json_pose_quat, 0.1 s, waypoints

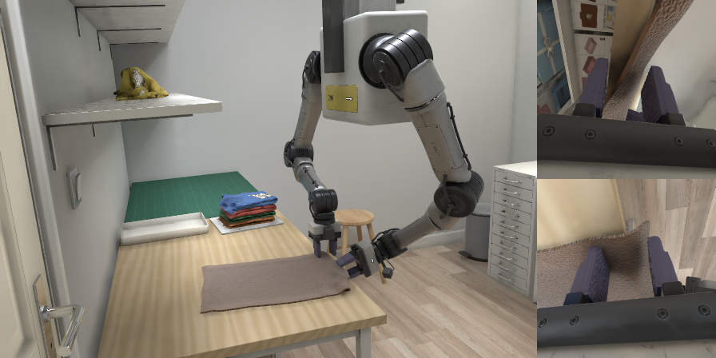R 101 -129 15, 1 0 -100, -100 1 -1, 42. L 87 -15 -2, 95 -1 -31, 31 -1 95, 37. Base. Camera 608 1152 576, -24 -95 -22, -96 26 -6
{"right": {"position": [0.101, -0.129, 0.015], "rotation": [0.006, -0.703, 0.711, -0.003], "gripper": 0.042}, "left": {"position": [0.087, -0.015, -0.002], "rotation": [0.417, 0.576, 0.568, 0.414], "gripper": 0.037}, "base": [0.000, 0.000, 0.000]}

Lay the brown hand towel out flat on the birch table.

{"right": {"position": [0.097, -0.129, 0.012], "rotation": [0.000, -0.703, 0.711, 0.001]}, "left": {"position": [0.087, -0.015, 0.010], "rotation": [0.415, 0.574, 0.570, 0.415], "gripper": 0.027}}
